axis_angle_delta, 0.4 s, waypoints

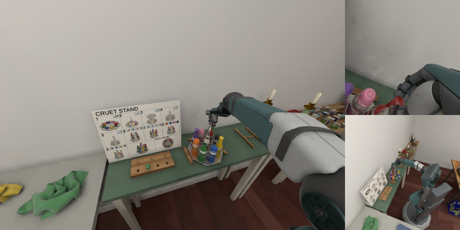R 582 251 163, 1 3 -100, 93 38 2, 14, tips 15 33 124, 24 61 126, 6 62 125. Base. Camera 19 214 571, 74 38 -55, 46 -89 0

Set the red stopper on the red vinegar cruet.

position: 0.0 0.0 -0.9; rotation: -0.42 -0.90 0.04 0.1; gripper: 0.0; thumb: 0.2 1.6 -0.5; index: -0.2 -0.9 -0.3; middle: 0.0 -0.7 -0.3
base: 0.0 0.0 0.0
